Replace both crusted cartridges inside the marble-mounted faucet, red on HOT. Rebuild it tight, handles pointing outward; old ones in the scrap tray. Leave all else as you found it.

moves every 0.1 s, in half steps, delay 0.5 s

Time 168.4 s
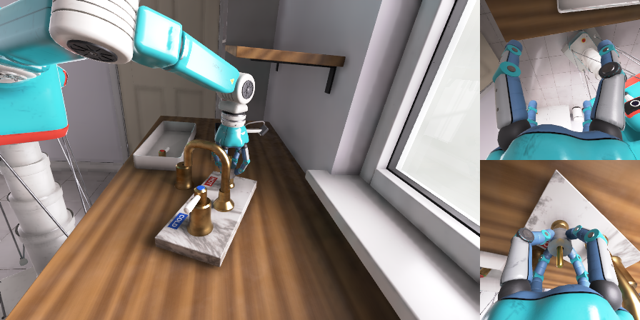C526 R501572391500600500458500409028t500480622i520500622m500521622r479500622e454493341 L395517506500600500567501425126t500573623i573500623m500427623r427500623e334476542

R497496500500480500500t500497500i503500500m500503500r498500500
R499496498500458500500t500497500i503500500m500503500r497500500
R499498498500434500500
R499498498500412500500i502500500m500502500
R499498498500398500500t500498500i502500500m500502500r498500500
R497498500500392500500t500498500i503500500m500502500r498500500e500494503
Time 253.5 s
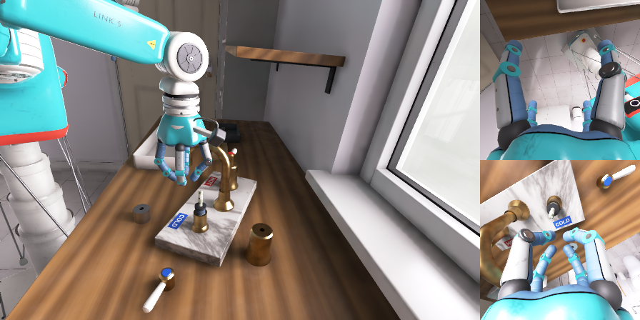C526 R481556350500600500401500490021t500482621i516500621m500516621r483500621e419485312 L394517506500600500567501425126t500573623i573500623m500427623r427500623e334476542

R499498498
R499500498m500501500
R500514500
R500530500
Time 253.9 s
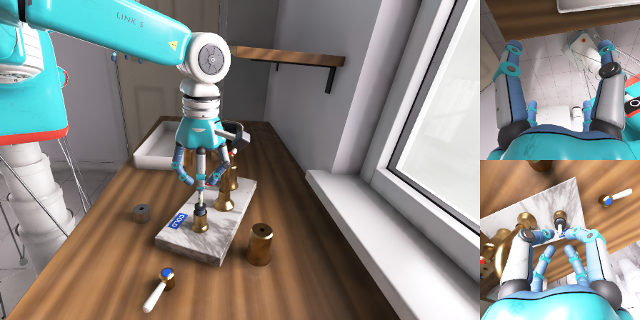C526 R488556348500600500401500486027t500479623i520500623m500520623r480500623e425485315 L394517506500600500567501425126t500573623i573500623m500427623r427500623e334476542

R499536498
R499532498t500505500i496500500m500496500r504500500
R499518498r505500500
R500506500t500505500i495500500m500496500r505500500
Rt500505500i495500500m500495500r505500500
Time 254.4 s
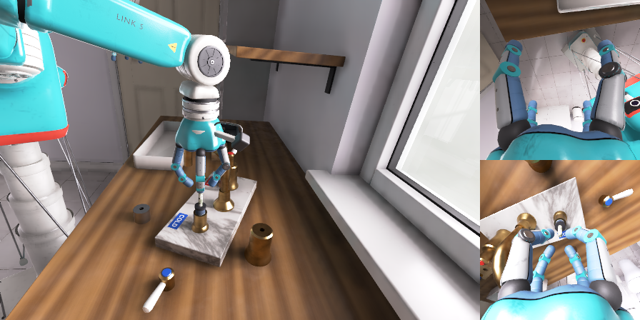C526 R488558348500600500401500486028t500479623i520500623m500520623r479500623e425485315 L394517506500600500567501425126t500573623i573500623m500427623r427500623e334476542

Rt500505500i495500500m500495500r505500500
Rt500505500i495500500m500495500r505500500
Rt500505500i495500500m500495500r506500500
Rt500505500i495500500m500495500r506500500
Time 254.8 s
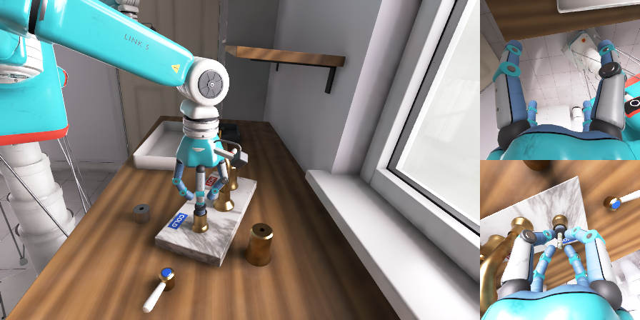C526 R488565348500600500401500486023t500483623i518500623m500518623r482500623e427485316 L394517506500600500567501425126t500573623i573500623m500427623r427500623e334476542

Rt500505500i495500500m500495500r506500500
Rt500503500i494500500r506500500
Rt500505497i493500496m500493496r507500496
R499494498t500511493i484500490m500484490r516500489
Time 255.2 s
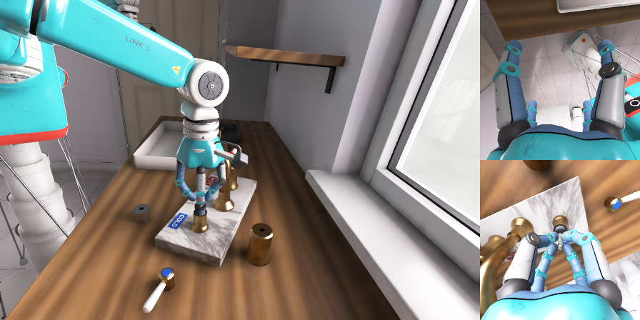C526 R488565348500600500401500486011t500489623i512500623m500513623r488500623e427485316 L394517506500600500567501425126t500573623i573500623m500427623r427500623e334476542

R499476498t500516488i477500482m500477483r524500481
R499454498t500516489i476500483m500476483
R497436500r522500484
R499430498500502500500
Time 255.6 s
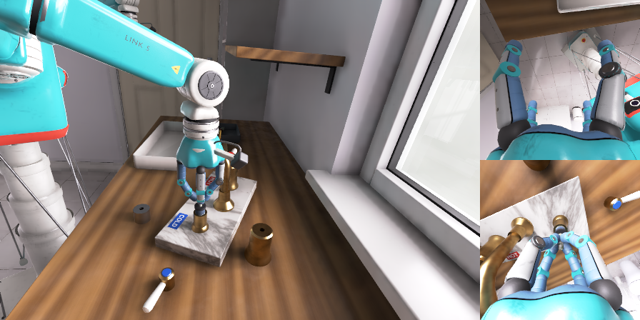C526 R488565348500600500401500486005t500492624i509500625m500510624r491500625e427485316 L394517506500600500567501425126t500573623i573500623m500427623r427500623e334476542

R502440486500510500500i477500483m500477484e489504493
R505458471500520500500e492506493
R509486460500528500500
R510512454500534500500
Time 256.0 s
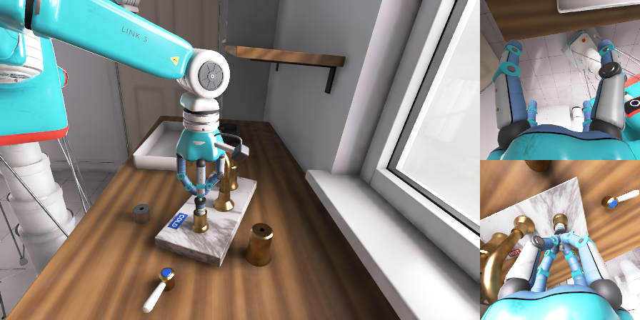C526 R488560348500600500401500486002t500494622i509500623m500509623r494500623e426485316 L394517506500600500567501425126t500573623i573500623m500427623r427500623e334476542

R510524451500536500500
R510526451500536500500
R510526451500536500500
R510526451500536500500
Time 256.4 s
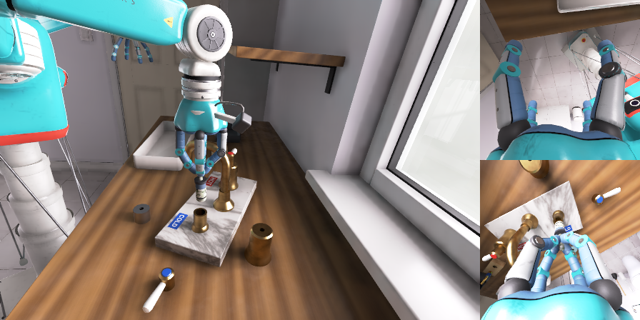C526 R489548345501600500400501494002t500494622i509500623m500509623r494500623e423485314 L394517506500600500567501425126t500573623i573500623m500427623r427500623e334476542

R510528451500534500500
R511530453500534500500
R510540454499534498500
R509552457499532498500t500514491i476501483m501476483r521501485
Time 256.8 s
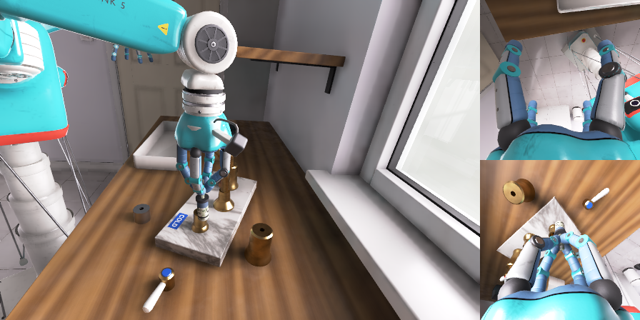C526 R491552334500600500402500521002t500494622i509500623m500509623r494500623e422485314 L394517506500600500567501425126t500573623i573500623m500427623r427500623e334476542

R506556472500520500500
R503554488500508500500
R499540496
R497524500t500511493i482501488m501482488r516501489
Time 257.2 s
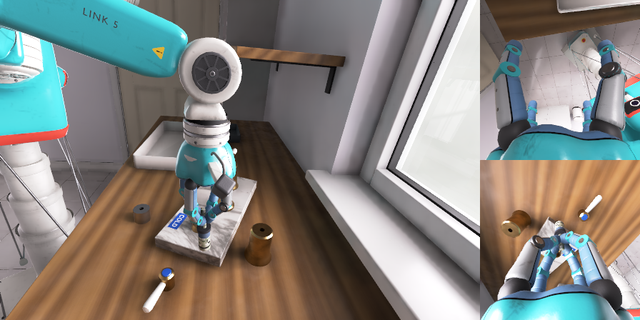C526 R494559324500600500411500546002t500494622i509500623m500509623r494500623e424485315 L394517506500600500567501425126t500573623i573500623m500427623r427500623e334476542

Rt500504498i493500497m500493497r506500497
Rt500499500i501500500m500501500r499500500
Rt500498500i502500500m500502500r498500500
Rt500497500i503500500m500503500r497500500
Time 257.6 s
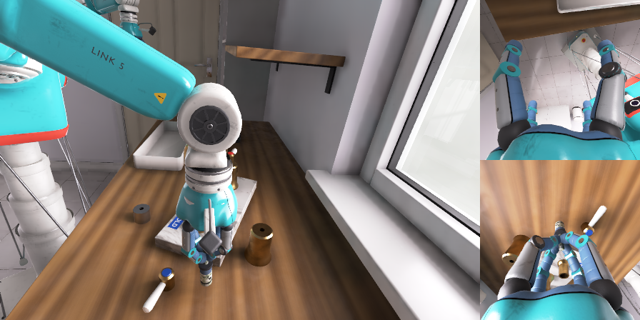C526 R495573317500600500420500560002t500494622i509500623m500509623r494500623e430487318 L394517506500600500567501425126t500573623i573500623m500427623r427500623e334476542

Rt500496499i504500499m500504499r496500499
Rt500488500i511500500m500511500r488500500
Ri509500500m500508500
Rr492500501
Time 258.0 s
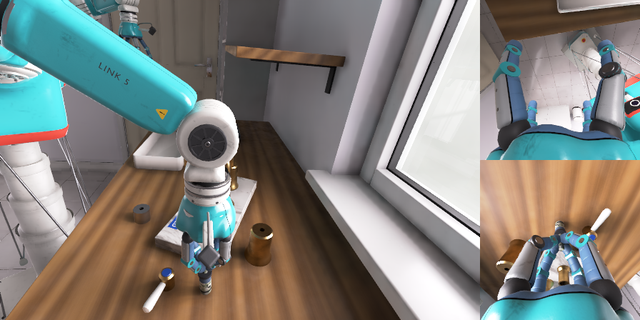C526 R495575318500600500420500560006t500492623i510500623m500511623r491500623e431487318 L394517506500600500567501425126t500573623i573500623m500427623r427500623e334476542

hold
hold
hold
R499470498
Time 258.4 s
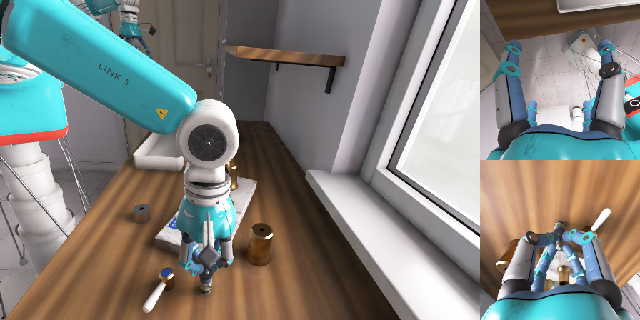C526 R495575318500600500420500560019t500484623i516500623m500517623r485500623e431487318 L394517506500600500567501425126t500573623i573500623m500427623r427500623e334476542

R500442500
R498420501
R497410505e471498482
R497402515502500499500
R496402527
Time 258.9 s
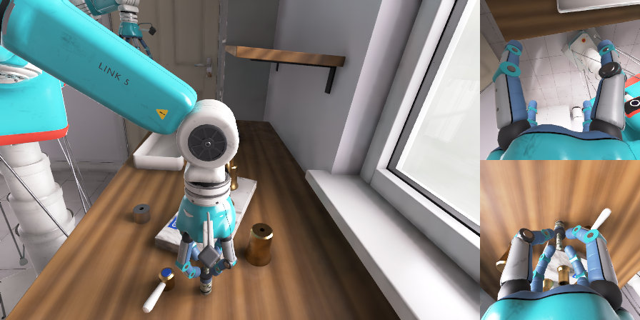C526 R495574318500600500420500560028t500479623i521500623m500521623r480500623e431487318 L394517506500600500567501425126t500573623i573500623m500427623r427500623e334476542

R493412546502500496500
R493430569501500492500
R490458587501500492500
R490480600501500492500
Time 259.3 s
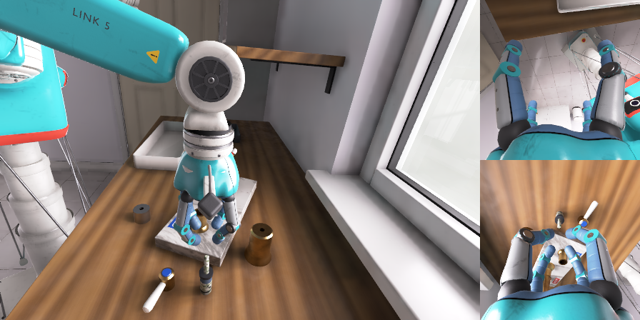C526 R495556319500600500420500560028t500479623i521500623m500521623r480500623e425485315 L394517506500600500567501425126t500573623i573500623m500427623r427500623e334476542

R489492606503500490500
R489494606503500490500
R488494604503500490500
R488494604503498490500
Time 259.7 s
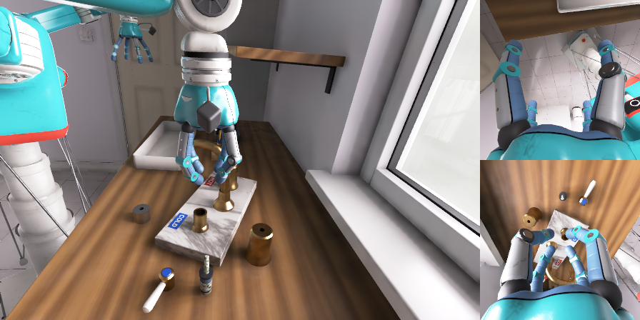C526 R494539331505600501420504560028t500479623i521500623m500521623r480500623e420484313 L394517506500600500567501425126t500573623i573500623m500427623r427500623e334476542

R488494604503498490500
R488494604503500490500
R488494604503500490500
R488494604503500490500
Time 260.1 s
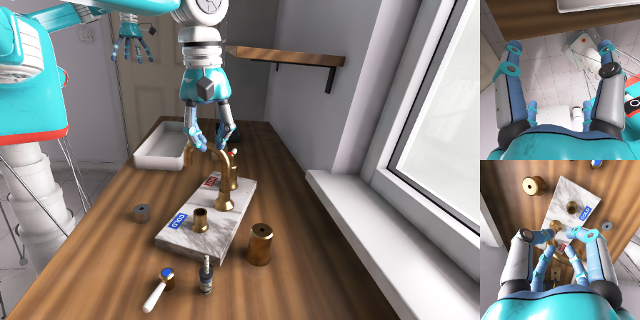C526 R491537357513599501421510560028t500479623i521500623m500521623r480500623e424483315 L394517506500600500567501425126t500573623i573500623m500427623r427500623e334476542

R488494604503500490500
R488494604503498490500
R490492603503498490500
R488492604503500490500e553496570
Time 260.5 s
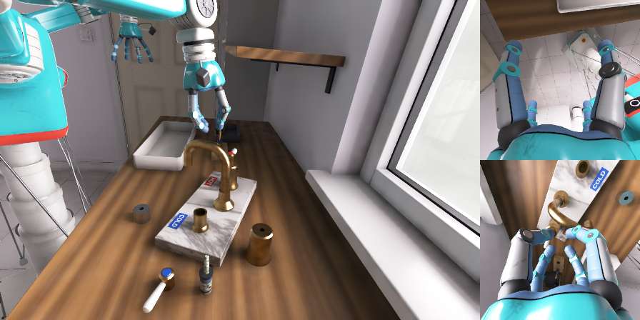C526 R489537377520598503421515560028t500479623i521500623m500521623r480500623e430483319 L394517506500600500567501425126t500573623i573500623m500427623r427500623e334476542

R488494604503500490500
R488492604503500490500
R487494602503500490500
R488492604504500489500
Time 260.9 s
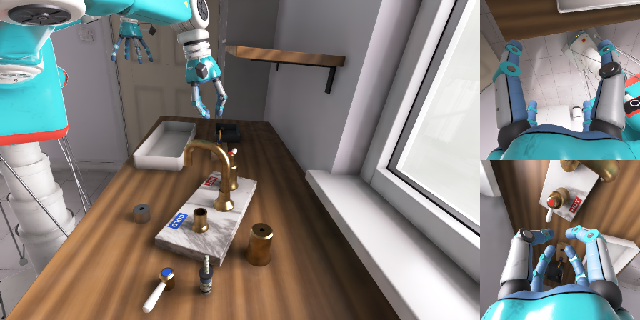C526 R487536401527596504422520559028t500479623i521500623m500521623r480500623e442484329 L394517506500600500567501425126t500573623i573500623m500427623r427500623e334476542

R487492602501498489500
R488496601501498489500e521496598
R489512598503500490500
R488530591501500492500
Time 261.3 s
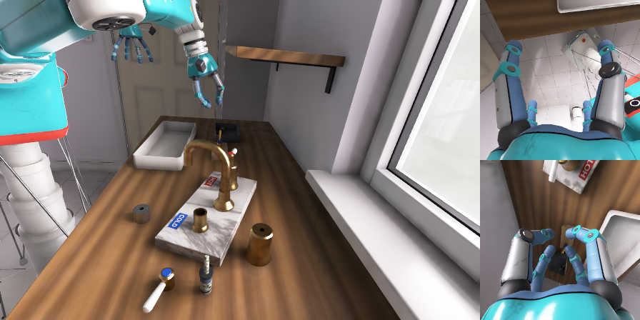C526 R484534424534594505424525559028t500479623i521500623m500521623r480500623e454483346 L394517506500600500567501425126t500573623i573500623m500427623r427500623e334476542

R491560569502500493500
R495584545502500496500
R496592524500500497500
R497588512
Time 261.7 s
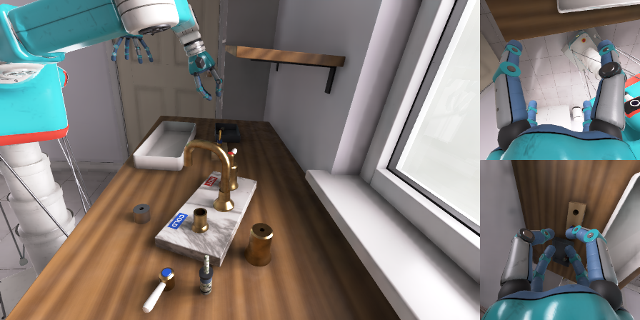C526 R482534447542591507425530559028t500479623i521500623m500521623r480500623e460483368 L394517506500600500567501425126t500573623i573500623m500427623r427500623e334476542

R498568504502498499500
R497544500e502518506
R499520498
hold
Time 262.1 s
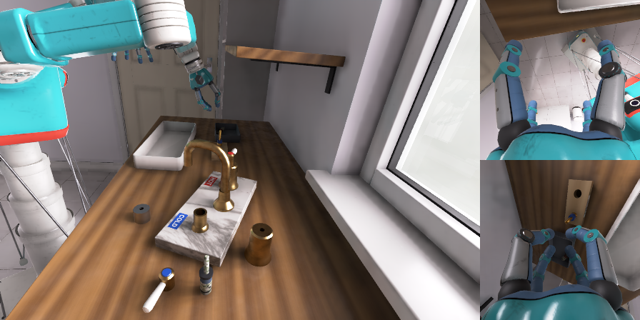C526 R481549461546589507427533560028t500479623i521500623m500521623r480500623e463489384 L395517506500600500567501425126t500573623i573500623m500427623r427500623e334476542

R499498498
hold
hold
hold
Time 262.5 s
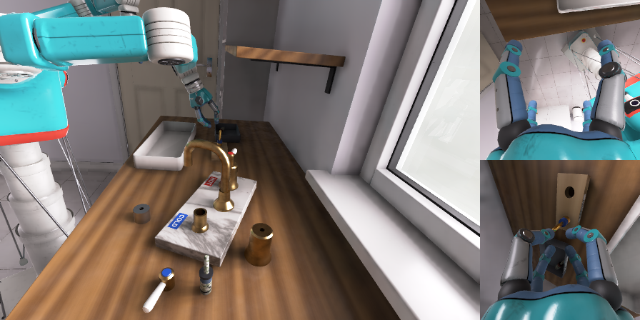C526 R480563462546588508427533559028t500479623i521500623m500521623r480500623e464497388 L395517506500600500567501425126t500573623i573500623m500427623r427500623e334476542

hold
R498494497
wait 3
R518506504
R535514505
R534526504
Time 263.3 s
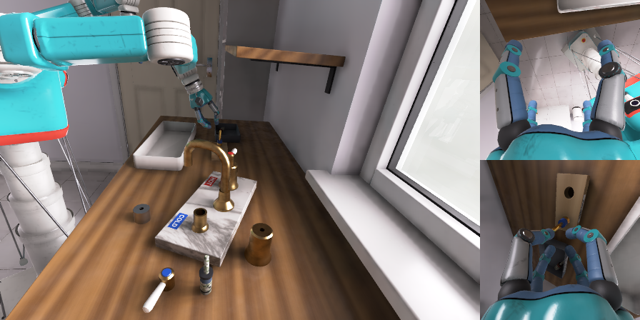C526 R480563462546588508426533559028t500479623i521500623m500521623r480500623e464497388 L395517506500600500567501425126t500573623i573500623m500427623r427500623e334476542

R524536504
R512538503
R503534500t500503500i496500500m500496500r505500500
R499522498t500504500i495500500m500495500
